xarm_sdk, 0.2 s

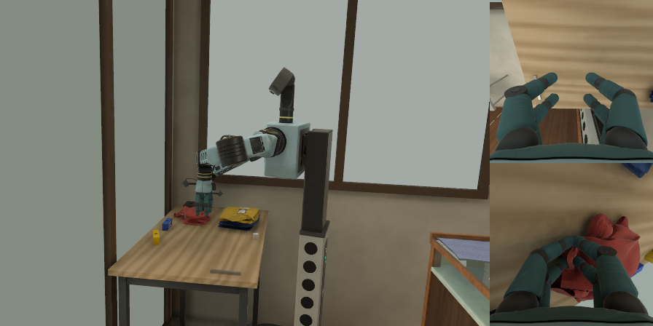R 538 -219 826, -10 44 -89, -18 87 45, 0, tips 18 -2 131, 19 7 133, -19 8 132, -19 -8 133. L 316 285 998, 0 1 -100, 21 -98 -1, 39, tips 19 28 131, 19 -28 131, -19 -28 131, -19 28 131. Base. Camera -302 1668 1450, 30 -94 -16, -95 -31 4
right.set_servo_cartesian([537.6, -219.3, 826.4, 153.3, -0.2, -168.1])
right.set_gripper_position(0)
right.move_thumb(18.3, -2.2, 131.2)
right.move_index(18.6, 6.8, 132.9)
right.move_middle(-18.6, 8.4, 132.4)
right.move_ring(-18.6, -8.4, 133.0)
left.set_servo_cartesian([315.8, 285.4, 997.9, -179.6, 0.0, 11.9])
left.set_gripper_position(300)
left.move_thumb(18.9, 27.9, 130.9)
left.move_index(18.6, -27.7, 130.7)
left.move_middle(-18.6, -28.1, 130.6)
left.move_ring(-18.6, 27.7, 130.7)
base.move(0.0, 0.0, 0.0)

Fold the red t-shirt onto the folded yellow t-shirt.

right.set_servo_cartesian([536.9, -217.1, 851.5, 155.8, -0.3, -168.1])
right.move_thumb(18.4, 23.7, 113.4)
right.move_index(18.6, -32.9, 101.1)
right.move_middle(-18.6, -31.5, 102.5)
right.move_ring(-18.6, 33.2, 101.1)
left.set_servo_cartesian([315.9, 285.2, 997.9, -179.6, 0.0, 11.9])
left.set_gripper_position(303)
left.move_thumb(18.9, 28.1, 130.9)
left.move_index(18.6, -28.0, 130.8)
left.move_middle(-18.6, -28.4, 130.7)
left.move_ring(-18.6, 28.0, 130.7)
